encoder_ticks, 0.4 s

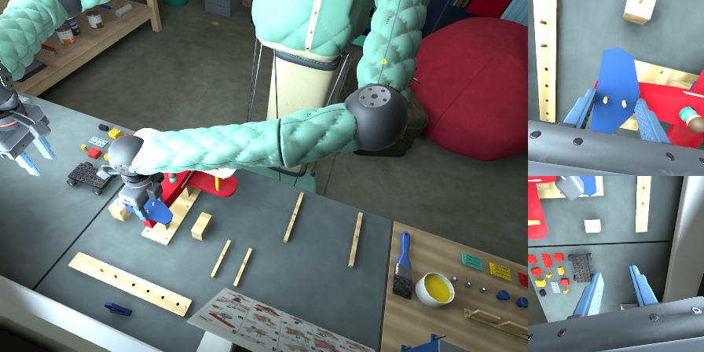R joints 60 51 -58 94 72 -98 115, 831 -390 311, 1 0 -100, 98 19 1, 39. L joints 80 6 -105 79 -98 72 -13, 762 -194 146, 0 0 -100, -100 0 0, 57. Torso joints 840. Base. Camera 1080 187 854, -60 -15 -78, -35 93 9
2732,2634,1390,3114,2863,933,3353,39,2953,2113,848,2951,930,2865,1895,57,840,0,0,2048

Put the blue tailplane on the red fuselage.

2732,2633,1390,3113,2863,933,3352,26,2953,2113,848,2950,931,2866,1894,74,840,0,0,2048
